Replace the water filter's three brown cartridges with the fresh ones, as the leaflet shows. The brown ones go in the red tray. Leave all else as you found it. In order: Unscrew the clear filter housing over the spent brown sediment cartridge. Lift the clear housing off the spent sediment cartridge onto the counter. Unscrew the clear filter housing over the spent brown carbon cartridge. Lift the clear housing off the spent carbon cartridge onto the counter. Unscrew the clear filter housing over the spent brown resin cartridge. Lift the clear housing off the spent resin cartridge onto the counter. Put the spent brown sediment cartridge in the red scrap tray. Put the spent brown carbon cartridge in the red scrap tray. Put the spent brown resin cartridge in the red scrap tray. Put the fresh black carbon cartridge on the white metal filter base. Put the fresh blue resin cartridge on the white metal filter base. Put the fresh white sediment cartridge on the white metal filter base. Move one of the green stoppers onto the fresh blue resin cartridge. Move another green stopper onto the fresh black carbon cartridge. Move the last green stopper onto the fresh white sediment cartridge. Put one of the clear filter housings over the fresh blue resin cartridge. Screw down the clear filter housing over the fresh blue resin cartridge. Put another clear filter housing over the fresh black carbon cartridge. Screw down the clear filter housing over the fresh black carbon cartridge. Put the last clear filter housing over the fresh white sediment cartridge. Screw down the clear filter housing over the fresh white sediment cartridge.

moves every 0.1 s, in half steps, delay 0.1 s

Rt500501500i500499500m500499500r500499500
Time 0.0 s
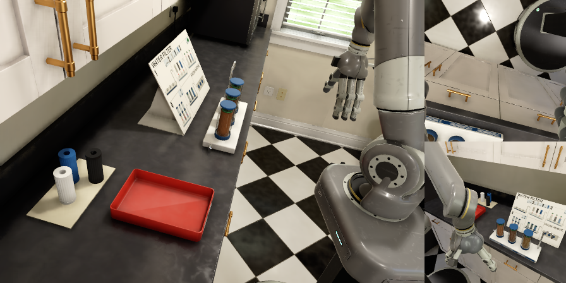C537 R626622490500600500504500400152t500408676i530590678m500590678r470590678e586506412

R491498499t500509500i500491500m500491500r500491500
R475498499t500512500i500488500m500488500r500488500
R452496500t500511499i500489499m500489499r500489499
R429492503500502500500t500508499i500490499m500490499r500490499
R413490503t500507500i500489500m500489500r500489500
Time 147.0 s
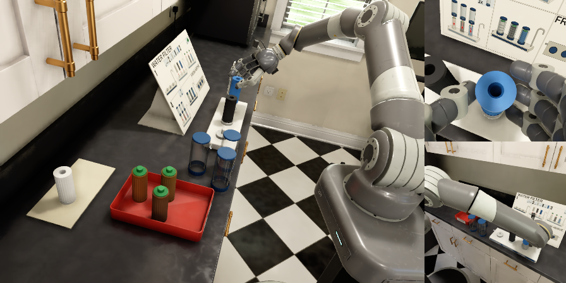C537 R547640542430571493489500599038t500468676i530525678m500530678r470525678e618549460

hold
R499502497
R499508497499500502500
R499512497
R500516500
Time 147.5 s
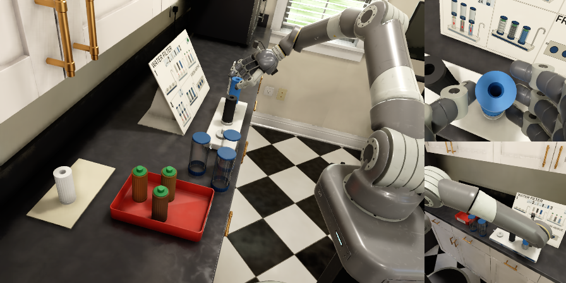C537 R547641541430571493489500599038t500468676i530525678m500530678r470525678e619550460

R500516500
R500516500
R500516500
R501518498
R501516498
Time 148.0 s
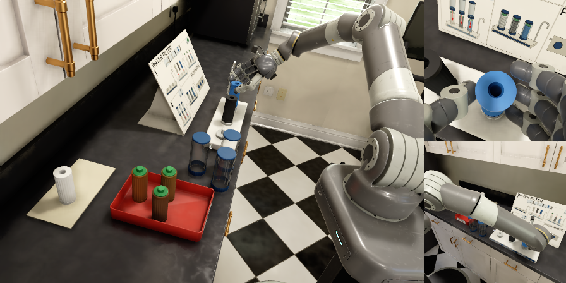C537 R547646541429570492489500599038t500468676i530525678m500530678r470525678e619553461

R500512500
R500506500
hold
hold
Rt500501500m500497500
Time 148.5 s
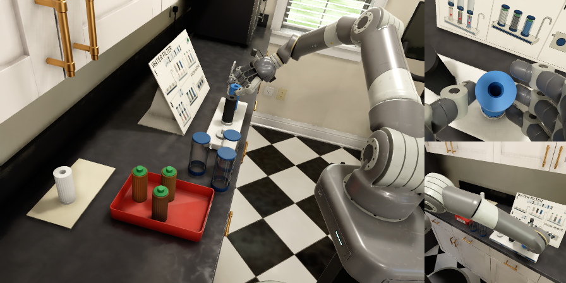C537 R547649541429570493489500599038t500468676i530525678m500530678r470525678e619554462

R500496500t500501500m500499500
Rt500498500i500502500m500502500r500502500
Rt500497500i500503500m500503500r500503500
Rt500496500i500505500m500504500r500505500
Rt500492500i500511500m500507500r500511500
Rt500494500i500510500m500506499r500511500
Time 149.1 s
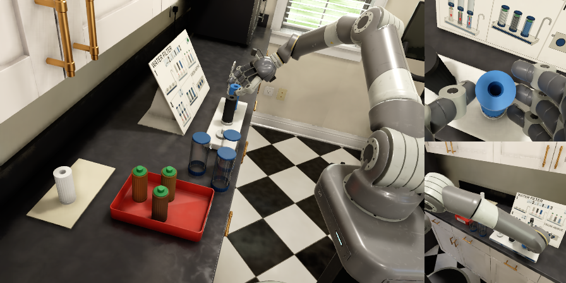C537 R547649541429570493489500599044t500466676i530528678m500533679r470527678e619554462

Rt500495500i500508500
hold
R501498498
R501484498
R498464499
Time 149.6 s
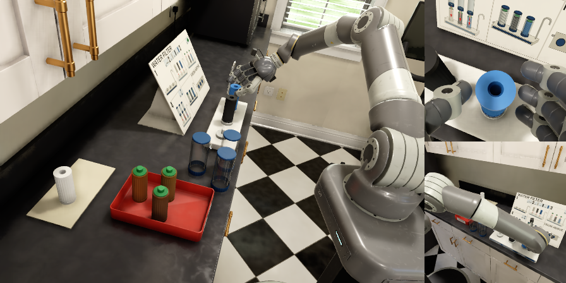C537 R547648541429570493489500599055t500460676i530538678m500538678r470538678e619554462

R497444498
R493432492
R476438473500498500500
R458454453500494500500
R442474437498494499500
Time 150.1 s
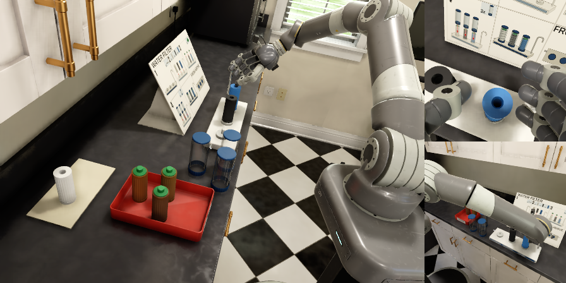C537 R545634539429570493489500599056t500460676i530538678m500538678r470538678e618544457

R433490427498494499500
R431500423500492500500
R431504423500492500500e486474480
R433506424500492500500
R433508424500492500500
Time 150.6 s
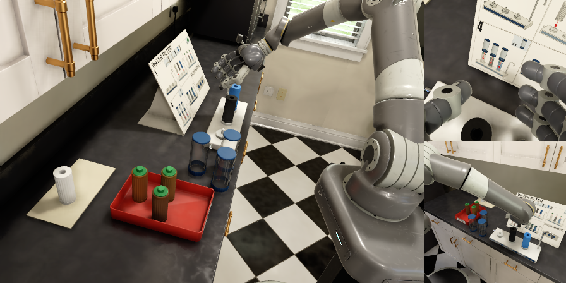C537 R526631519430571488483500599056t500460676i530538678m500538678r470538678e613533450

R431508423500490500500
R431508423500490500500
R432506426500490500500
R433506424500490500500
R431508423500490500500
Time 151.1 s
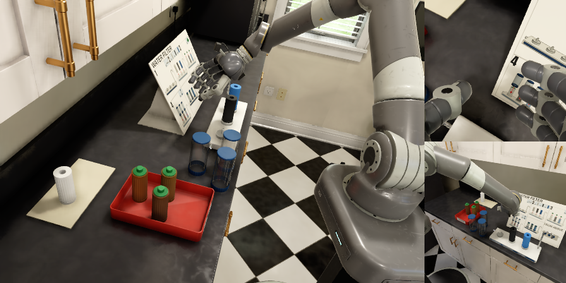C537 R507633498432571482474500597056t500460676i530538678m500538678r470538678e606529446

R431508423500490500500
R433508424500490500500
R432506426500490500500
R432508426500490500500
R431508423500490500500
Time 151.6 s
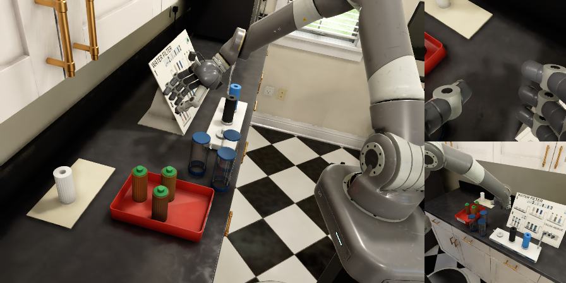C537 R488636476434571475465500594056t500460676i530538678m500538678r470538678e596527444

R431508423499490502500
R431508423500492500500
R433508424500492500500
R431506423500490500500
R432508426500490500500
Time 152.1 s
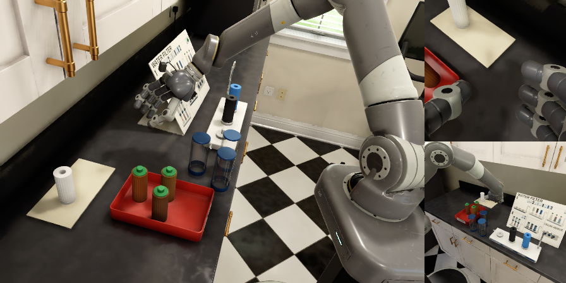C537 R467638452437571468455500589056t500460676i530538678m500538678r470538678e580530441

R432508426500492500500
R433508424502492501500
R431506423501492503500
R431506423499492502500
R433508424500492500500
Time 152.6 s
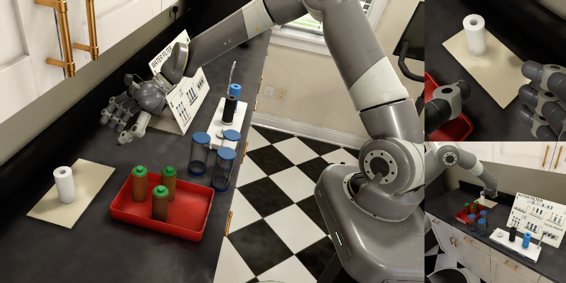C537 R447641431440570463448500585056t500460676i530538678m500538678r470538678e564534436

R433508424500494500500
R433508424502496501500
R435508428502496501500
R438506435502496501500
R454504451
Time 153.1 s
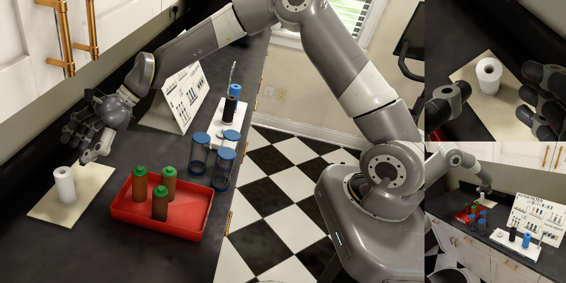C537 R430643412442571459443500582056t500460676i530538678m500538678r470538678e551538429

R472502468499498502500
R488500484
hold
hold
hold
